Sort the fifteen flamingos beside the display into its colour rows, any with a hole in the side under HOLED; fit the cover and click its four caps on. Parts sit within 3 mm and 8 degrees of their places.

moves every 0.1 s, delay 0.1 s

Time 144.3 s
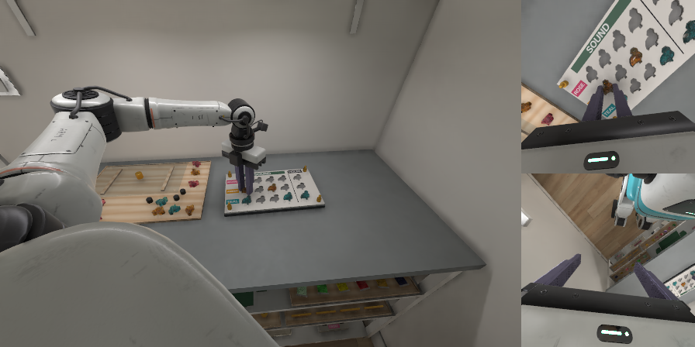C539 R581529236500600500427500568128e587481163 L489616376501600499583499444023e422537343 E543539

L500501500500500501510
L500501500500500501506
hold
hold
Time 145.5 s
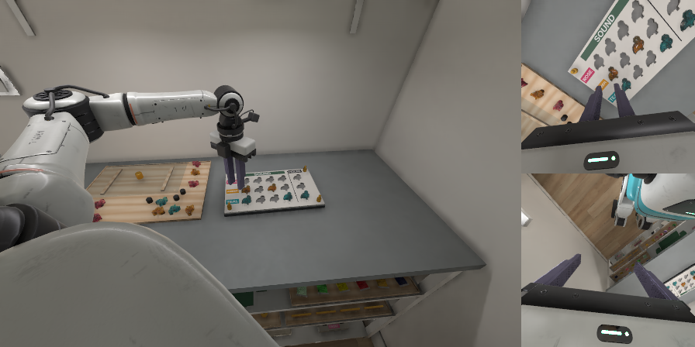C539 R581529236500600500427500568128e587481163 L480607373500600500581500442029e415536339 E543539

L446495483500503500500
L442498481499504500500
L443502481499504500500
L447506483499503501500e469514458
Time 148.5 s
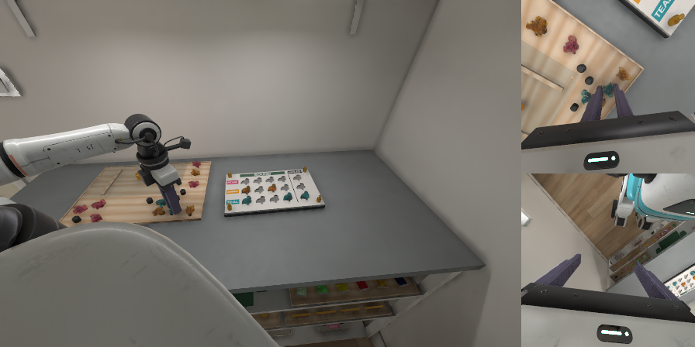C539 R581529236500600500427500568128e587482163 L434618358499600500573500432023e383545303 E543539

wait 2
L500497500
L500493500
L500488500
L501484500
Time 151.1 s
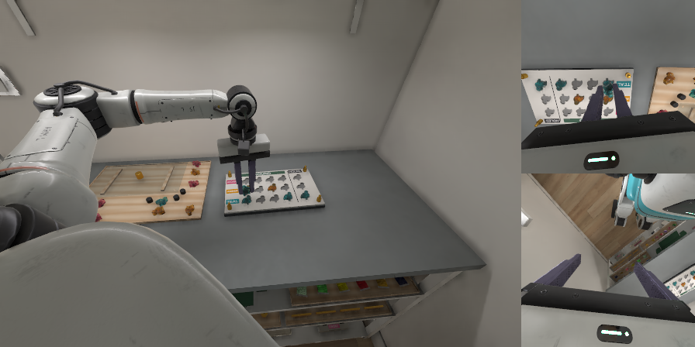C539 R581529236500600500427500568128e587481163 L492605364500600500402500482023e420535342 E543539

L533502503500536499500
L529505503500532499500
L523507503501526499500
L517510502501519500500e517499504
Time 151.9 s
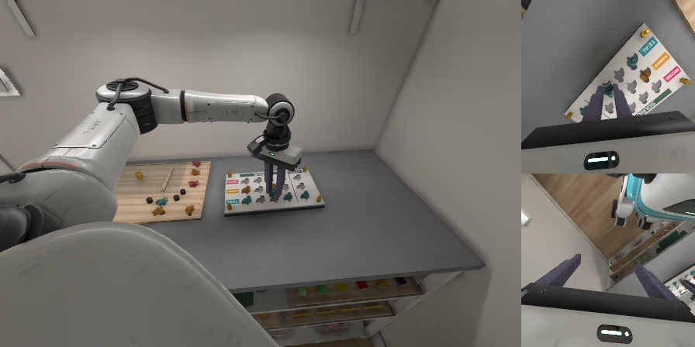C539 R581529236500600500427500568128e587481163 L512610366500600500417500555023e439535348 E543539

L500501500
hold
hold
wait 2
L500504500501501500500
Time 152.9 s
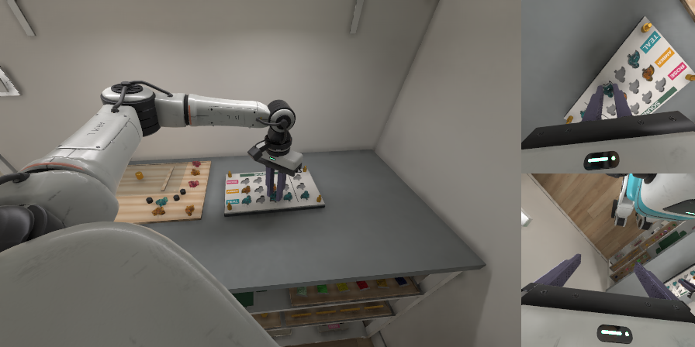C539 R581529236500600500427500568128e587481163 L512614366500600501419500558023e440536348 E543539

L500505500
L500504500
L500504500
hold
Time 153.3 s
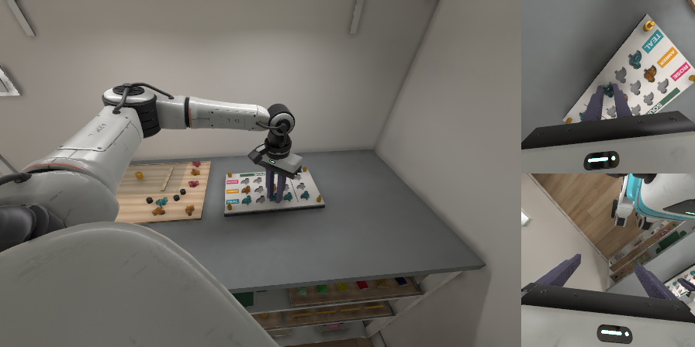C539 R581529236500600500427500568128e587481163 L512616366500600501419500558023e440537348 E543539

hold
L499500500500500500510
L499500500500500500506
hold
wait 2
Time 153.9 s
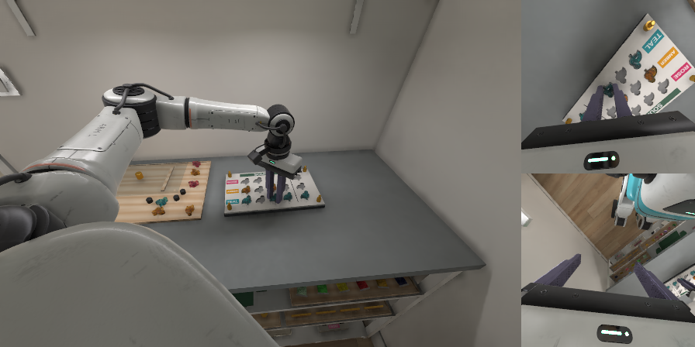C539 R581529236500600500427500568128e587481163 L512616366501600501419500558028e440537348 E543539

hold
L501499500
L501494500
L500489500
L495485500500497500500
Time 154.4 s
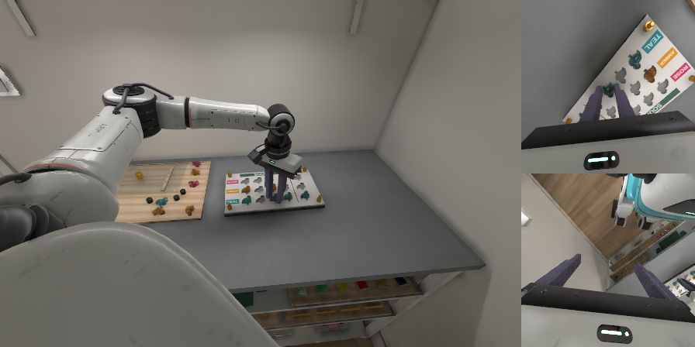C539 R581529236500600500427500568128e587481163 L512615366500600501419500558029e440537348 E543539

L489483500500494500515
L479483500500490500500
L470486499500485500500
L459490500500479500500
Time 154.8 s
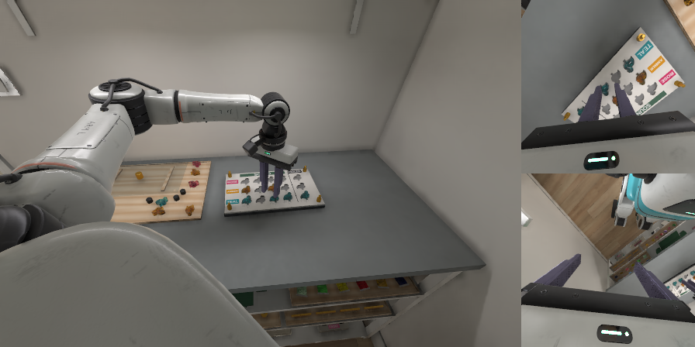C539 R581529236500600500427500568128e587481163 L507608366500600501414500551042e434535347 E543539

L451494500499475500500
L445497500499473500500
L442499499500471501500
L441500499500470501500
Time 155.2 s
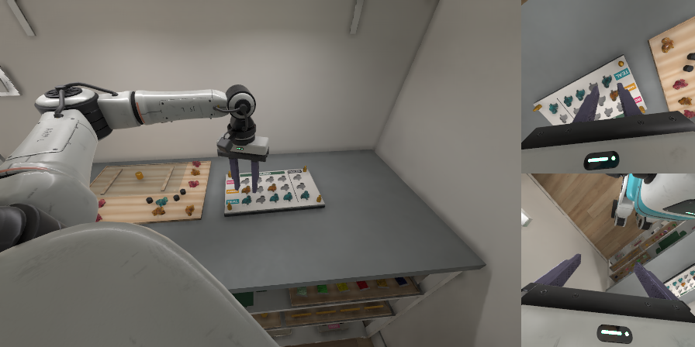C539 R581529236500600500427500568128e587482163 L487605366501600501401501517044e416536340 E543539

L441500500499470500500
L441501500499471500500
L441501499500471501500
L441500499500471501500e472511464
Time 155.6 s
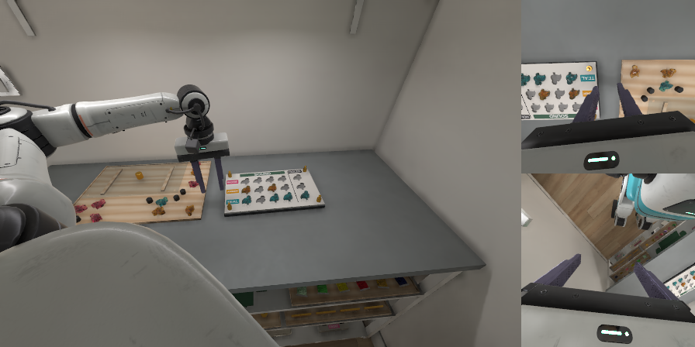C539 R581529236500600500427500568128e587482163 L461605366501600501404501472044e397540325 E543539

L442500499499471501500e476514465
L447504500499473501500
L453508500500476501500
L461512500500481501500
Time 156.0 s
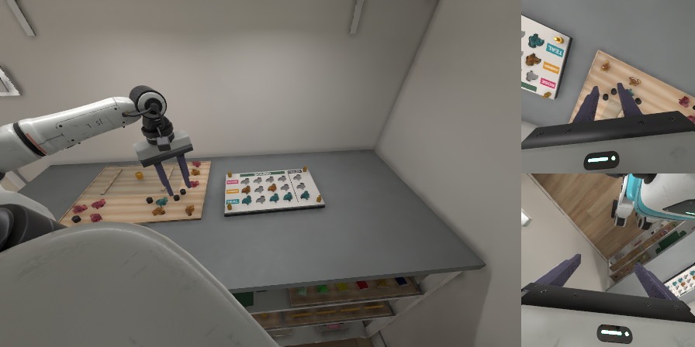C539 R581529236500600500427500568128e587481163 L436606366500600500425500434044e386545310 E543539

L471514500500485500500
L480515500500490501500
L487513500500494501500
L494509500500497500500
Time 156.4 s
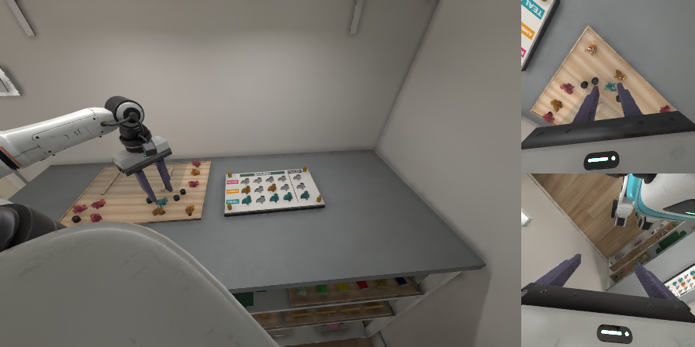C539 R581529236500600500427500568128e587481163 L422612365500600500443500418044e382546302 E543539

L497505500
L499502500
hold
hold
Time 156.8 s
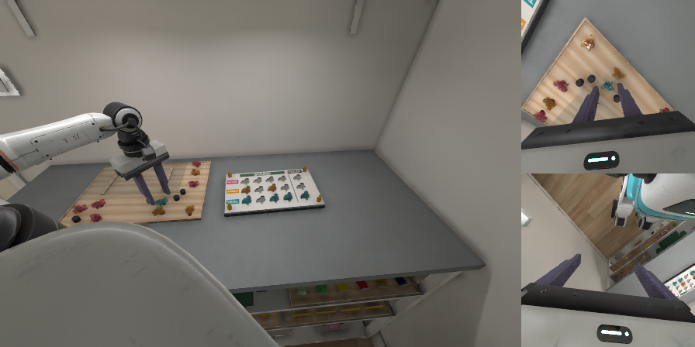C539 R581529236500600500427500568128e587481163 L420614365500600500445500416044e382546301 E543539

hold
L500500500
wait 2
L500503500501499500500
L500506500
L500508500500499500500
L500508500
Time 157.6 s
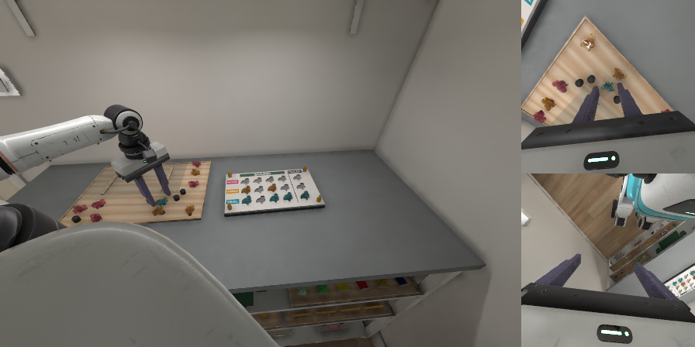C539 R581529236500600500427500568128e587482163 L420616365500600501446500416044e382546301 E543539

L500505500
L500503500
hold
hold
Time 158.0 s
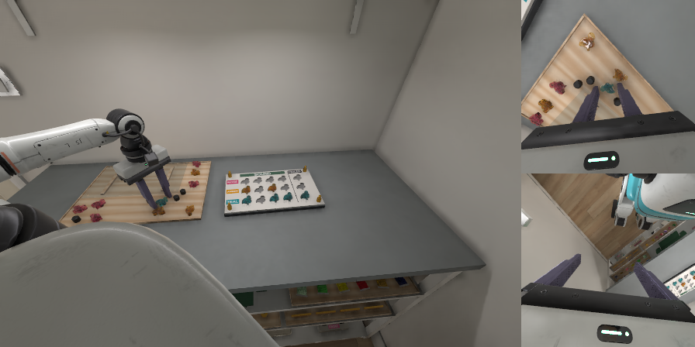C539 R581529236500600500427500568128e587481163 L420618365500600500446500416044e382545301 E543539

L500500500500500500460
L500500500500500500460
L500500500500500500460
hold
L500500500500500500465
hold
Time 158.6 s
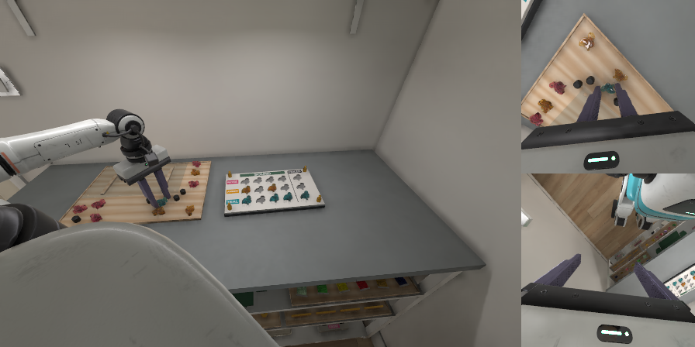C539 R581529236500600500427500568128e587481163 L420618365500600500446500416034e382545301 E543539

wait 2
L500497500e500505499
L500493500e500505499
L500489500
L500487500
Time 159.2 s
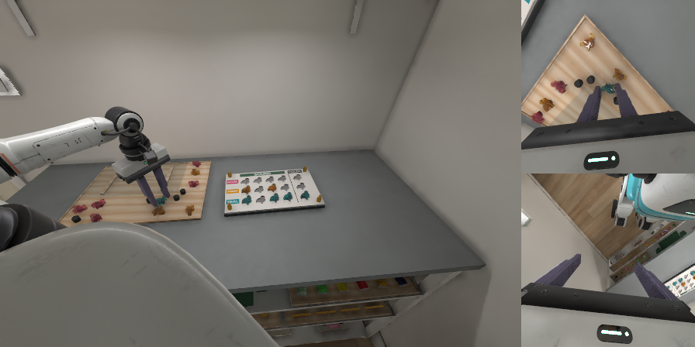C539 R581529236500600500427500568128e587481163 L420616365500600500446500416034e382547301 E543539

L499490499
L497495496
L494497494
L490498491
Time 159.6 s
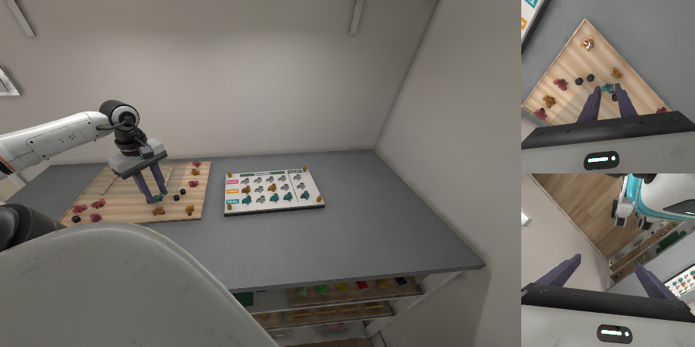C539 R581529236500600500427500568128e587481163 L419612364500600500446500416034e381546300 E543539

L487499487
L485499484
L484501484e495504480
L485503485e496505481
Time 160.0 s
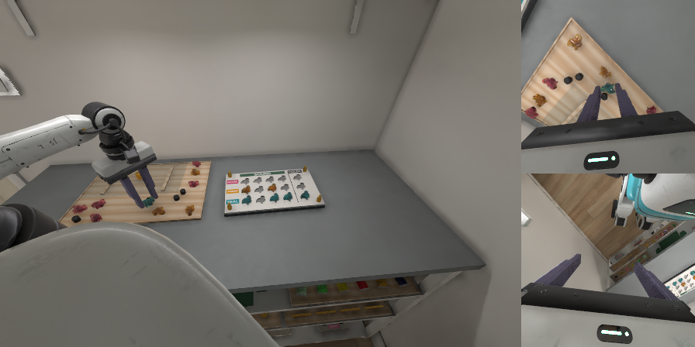C539 R581529236500600500427500568128e587481163 L414612359500600501446500416034e379547293 E543539

L489504488
L491505491
L494506494
L496505496
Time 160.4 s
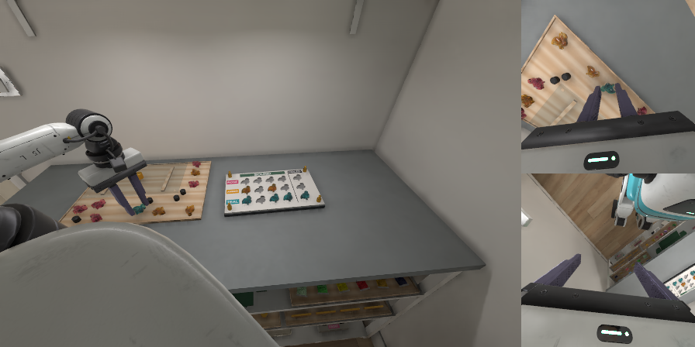C539 R581529236500600500427500568128e587481163 L409614354500600500446500416034e378548286 E543539

L498503498
hold
L500501500
hold
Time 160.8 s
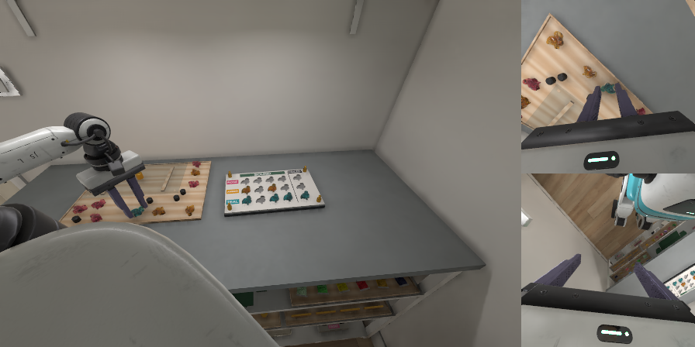C539 R581529236500600500427500568128e587482163 L408615353500600500446500416034e377548284 E543539

hold
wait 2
L500502500
L500504500500501500500
L500505500
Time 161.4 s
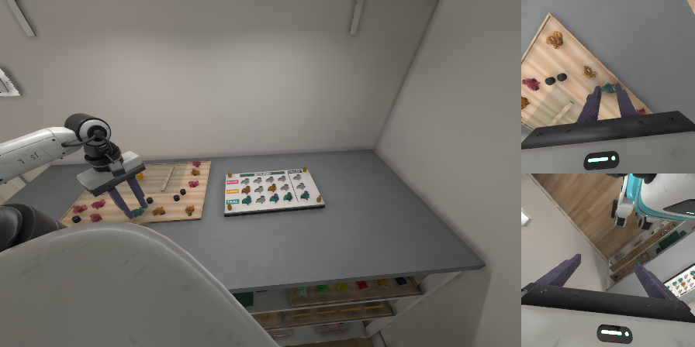C539 R581529236500600500427500568128e587482163 L408616353500600500446500416034e377548284 E543539

L500505500
L500504500
L500503500
hold
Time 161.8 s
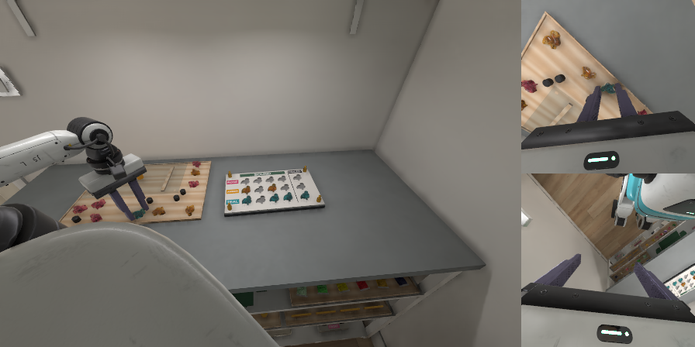C539 R581529236500600500427500568128e587482163 L408618353500600500446500416034e377548284 E543539

hold
hold
L500500500500500500510
L500500500500500500509
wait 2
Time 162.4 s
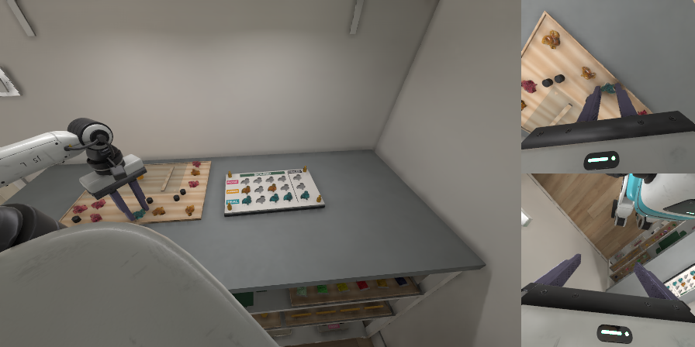C539 R581529236500600500427500568128e587482163 L408618353500600500446500416043e377548284 E543539

hold
hold
L500497500
L500492500
L500485500500498500500e500502500
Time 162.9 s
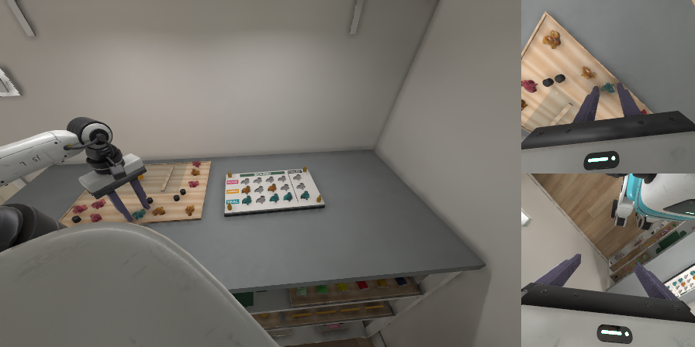C539 R581529236500600500427500568128e587482163 L408617353500600500446500416043e377548284 E543539

L500480500500496500500e500502500
L500479500500491500490e500499501
L500482500500486500500e500499501
L500486500500480500500e500500501
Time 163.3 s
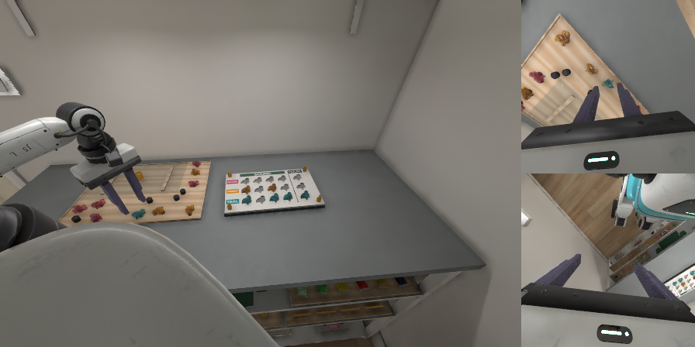C539 R581529236500600500427500568128e587481163 L408609353500600501454500411043e377548284 E543539

L500490499500474500500e501500503
L500494499500470500500e500500500
L500498499500468500500e500501500
L500500499500467500500
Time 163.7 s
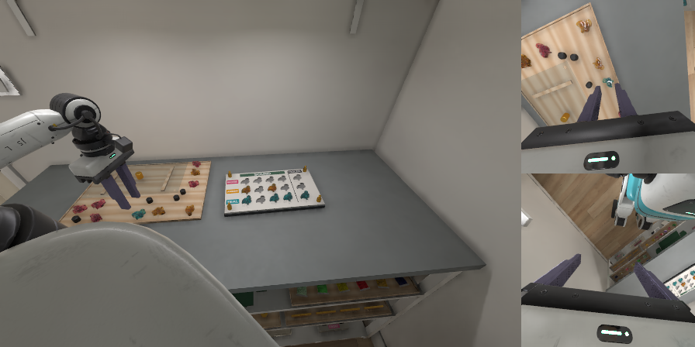C539 R581529236500600500427500568128e587481163 L408605352500600501493501400033e377548284 E543539

L500500499500467500500e499491499
L500502499500468500500
L500505500500470500500
L500510500500475499500
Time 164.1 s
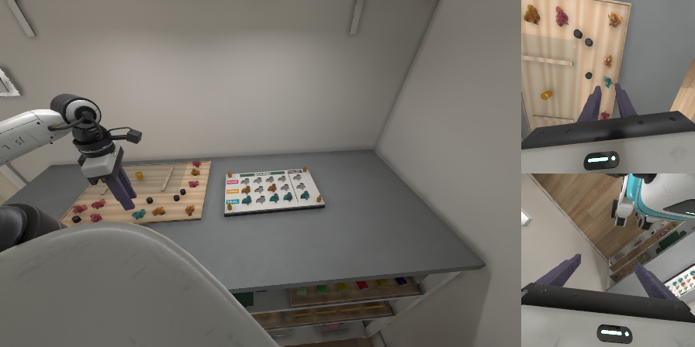C539 R581529236500600500427500568128e587481163 L408606352499600500541500409033e377546284 E543539

L500514500500481500500
L500515499500486500500
L500514499500491500500
L500511500500495500500
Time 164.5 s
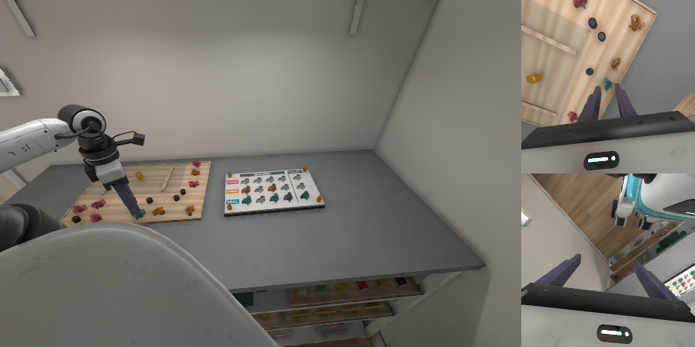C539 R581529236500600500427500568128e587482163 L408611352500600500564500423033e377546284 E543539

L500507500
L500503500500499500500
L500501500
hold
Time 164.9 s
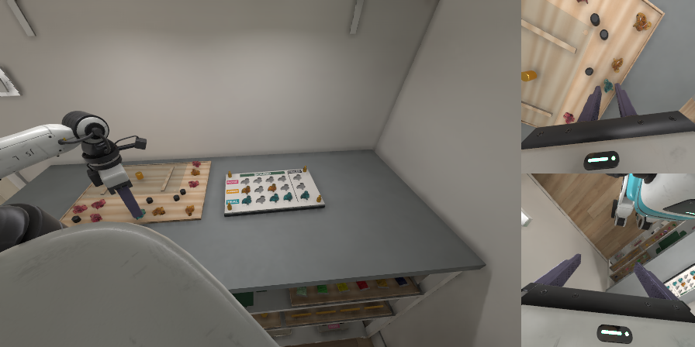C539 R581529236500600500427500568128e587482163 L408614352500600500567500425033e377546284 E543539

hold
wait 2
L499503499501502500500e500504497
L499506498501503500500e500506496
L499508498e500504497
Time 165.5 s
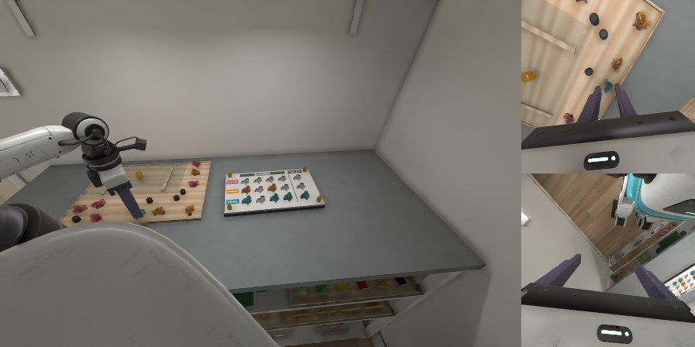C539 R581529236500600500427500568128e587481163 L408615352500600500565500424033e377546283 E543539

L500508500e500502499
L500506500
L500503500
L500501500
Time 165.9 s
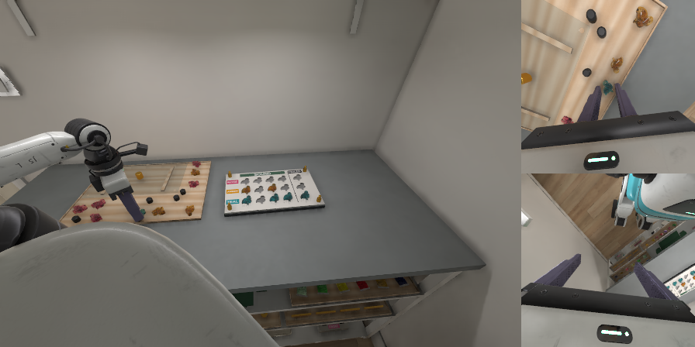C539 R581529236500600500427500568128e587481163 L408618351500600500565501424033e377547283 E543539

hold
hold
L500500500500500500467
hold
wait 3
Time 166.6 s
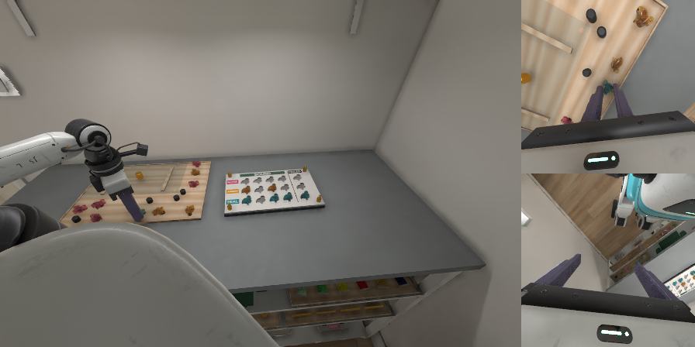C539 R581529236500600500427500568128e587481163 L408618351500600500565501424023e377547283 E543539

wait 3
L500497500
L500493500
L500488500
L501484500
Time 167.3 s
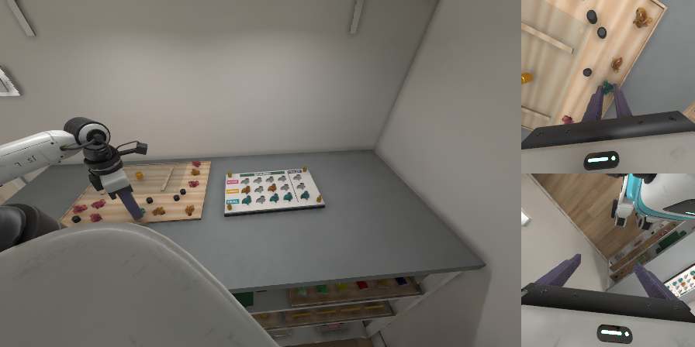C539 R581529236500600500427500568128e587481163 L408617352500600501565501424023e377547283 E543539

L505483501
L511483501500499500500
L521485503500498500500
L531488505500498500500e504500521
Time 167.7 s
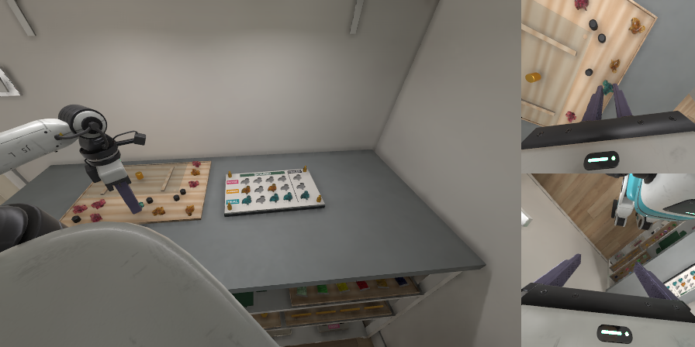C539 R581529236500600500427500568128e587481163 L410609352500600501565501424023e377546284 E543539

L542491506500497500500e507501529
L550494507500496499500
L556497508500496499500
L559500509500496500500
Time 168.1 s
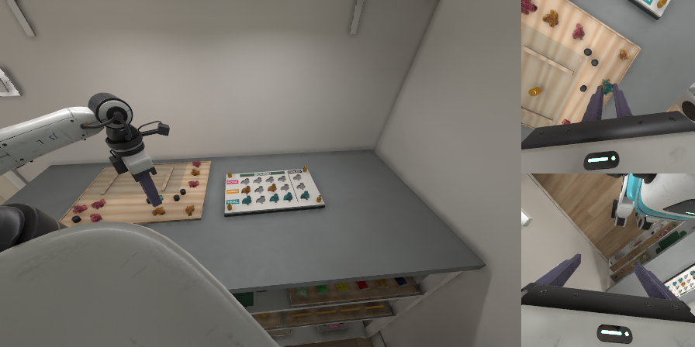C539 R581529236500600500427500568128e587481163 L427605354500600501569501427023e380545296 E543539

L560500509500495500500
L560500508500495499500
L560500508500495499500
L560500509500496499500
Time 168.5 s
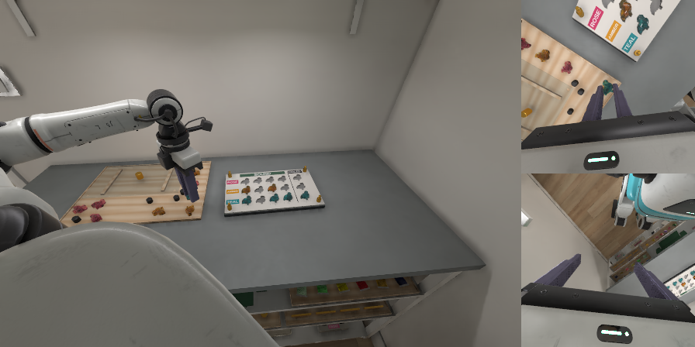C539 R581529236500600500427500568128e587482163 L453605358499600500573501432023e391541317 E543539

L560500509500496499500
L559500509501495499500
L555502508501496499500
L549505507501497499500e542494523
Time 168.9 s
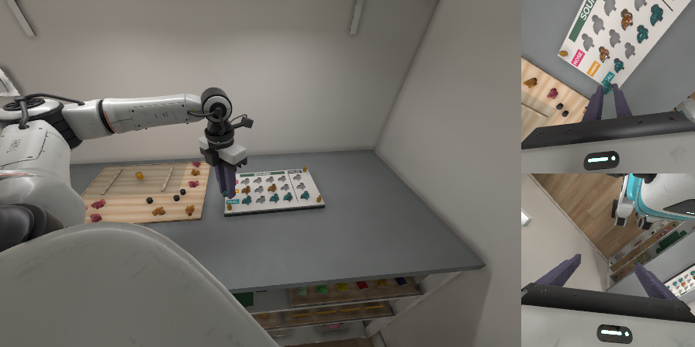C539 R581529236500600500427500568128e587482163 L480605362499600500578501437023e410538336 E543539

L539508506500497499500
L529508505500497499500
L519510503
L512509502501499500500
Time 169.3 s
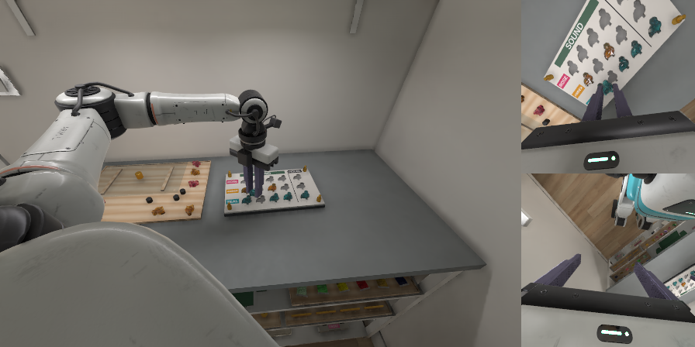C539 R581528236500600500427500568128e587481163 L497608364500600500581500441023e425536344 E543539

L507506501
L503503501
hold
L500500500
